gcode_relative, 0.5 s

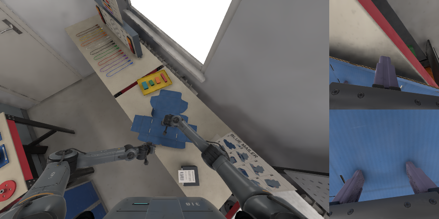R 438 -31 16, 8 -1 -100, 16 99 0, 86. L 264 93 35, 25 -25 -94, 23 95 -19, 0. Base. Head 0 69. Camera 216 0 966, 36 0 -93, 0 -100 0

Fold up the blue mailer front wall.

T1 G91 G1 X0.0 Y0.0 Z0.0 A0.0 B0.0 C0.0 S86.4
T2 G91 G1 X55.2 Y-1.1 Z27.2 A-5.4 B11.5 C-2.4 S0.0
